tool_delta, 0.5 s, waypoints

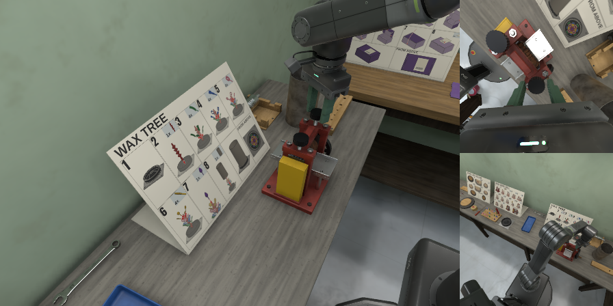R 197 423 574, 0 100 0, -41 0 91, 44. Camera 626, -3 69 72, 100 5 0

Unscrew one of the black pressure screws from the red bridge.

R500500500500500620500
